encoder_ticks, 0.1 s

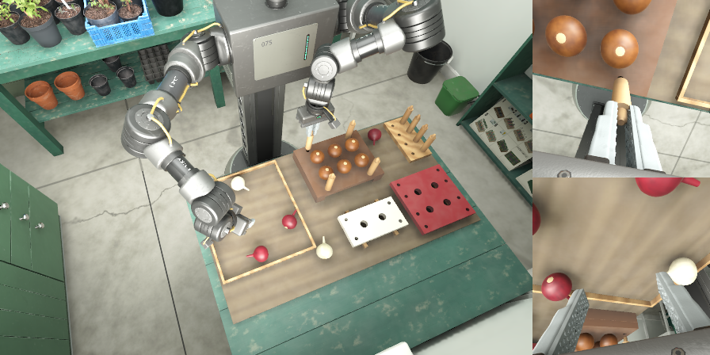R joints 106 36 -125 77 -67 48 2, 534 -302 133, -32 39 -86, -78 -63 0, 68. L joints 121 0 -107 127 -58 15 38, 344 21 178, 0 0 -100, 1 -100 0, 10. Torso joints 780. Base. Camera 910 -359 1068, -45 17 -88, 36 93 0
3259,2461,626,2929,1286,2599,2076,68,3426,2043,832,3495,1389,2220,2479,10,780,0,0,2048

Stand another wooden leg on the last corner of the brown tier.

3259,2460,626,2928,1286,2600,2076,68,3416,2040,825,3499,1389,2203,2481,0,780,0,0,2048
